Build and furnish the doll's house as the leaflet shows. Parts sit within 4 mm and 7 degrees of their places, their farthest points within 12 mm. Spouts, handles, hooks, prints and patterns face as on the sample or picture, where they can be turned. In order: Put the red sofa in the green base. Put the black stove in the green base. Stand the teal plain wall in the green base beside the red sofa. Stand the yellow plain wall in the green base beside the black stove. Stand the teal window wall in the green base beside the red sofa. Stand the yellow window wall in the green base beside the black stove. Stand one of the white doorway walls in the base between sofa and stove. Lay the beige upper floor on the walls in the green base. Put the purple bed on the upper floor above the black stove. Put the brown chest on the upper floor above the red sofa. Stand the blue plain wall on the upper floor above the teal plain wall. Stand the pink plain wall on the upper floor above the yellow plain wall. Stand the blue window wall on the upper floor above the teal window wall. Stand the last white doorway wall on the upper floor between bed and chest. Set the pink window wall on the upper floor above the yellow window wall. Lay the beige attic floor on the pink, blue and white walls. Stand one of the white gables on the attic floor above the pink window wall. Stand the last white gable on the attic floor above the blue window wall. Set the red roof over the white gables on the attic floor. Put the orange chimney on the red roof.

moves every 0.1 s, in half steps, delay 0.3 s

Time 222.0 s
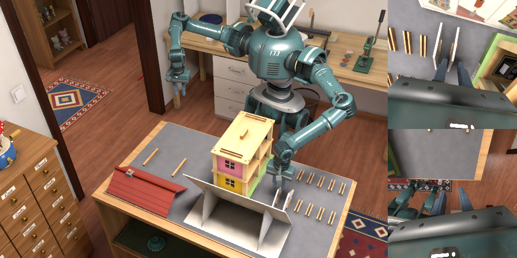C541 R464788651500600500403500526030e466727726 L571835532500600499414501551026e634749560

L500546500
L500530500
L500516500
hold
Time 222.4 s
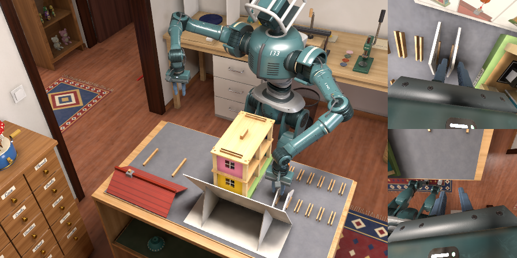C541 R464788651500600500403500526030e466727726 L571844532501600500413501550026e631752560

hold
L500498500500500500475
hold
hold
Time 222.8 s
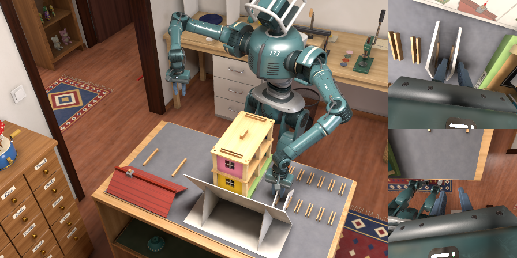C541 R464788651500600500403500526030e466727726 L571847532501600499414501550026e629754560

hold
hold
hold
hold
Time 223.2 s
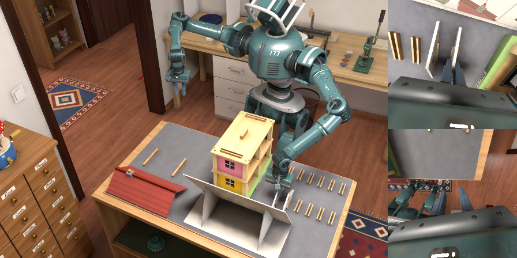C541 R464788651500600500403500526030e466727726 L571847532501600499414501550006e629754560

L500490500
L500478500
L500460500e510478500
L500444500500498500500e514470502
L498422501500488500500e517466502
L497408502500480500500e521464504
